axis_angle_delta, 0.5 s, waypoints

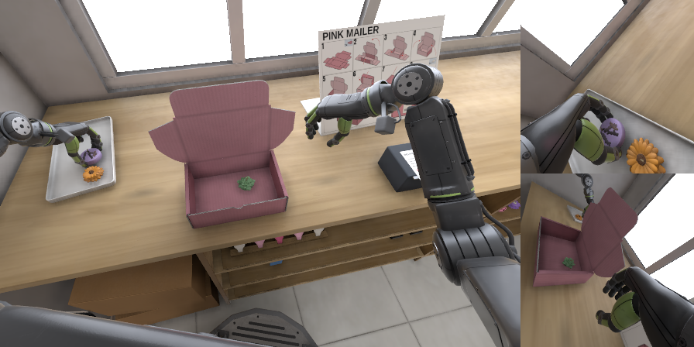R 542 -75 946, 5 13 -99, 35 93 14, 34, tips 15 23 124, 21 72 125, 4 71 125, -12 71 122, -28 74 109. L 507 575 827, 2 1 -100, -100 -1 -2, 48, tips 14 -6 124, 24 -69 125, 6 -70 125, -10 -42 57, -22 -42 51. Base. Head 8 53. Camera 96 13 1372, 59 8 -80, 14 -99 0

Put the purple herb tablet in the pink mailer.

right position: 0.0 0.0 0.0; rotation: 0.05 0.99 0.12 0.3; gripper: 3.4; thumb: 0.0 0.0 0.0; index: 0.0 0.0 0.0; middle: -0.1 0.0 0.0; ring: 0.0 -0.1 0.0; little: 0.0 0.1 -0.1
left position: 0.0 0.0 7.0; rotation: -0.53 -0.84 -0.12 0.7; gripper: 3.4; thumb: 0.2 -1.8 -0.1; index: -0.1 0.7 -0.2; middle: 0.0 0.6 -0.2; ring: 0.0 -0.1 -0.1; little: 0.1 0.1 0.1
base: 0.1 0.0 0.0
head: 0.1 -0.1
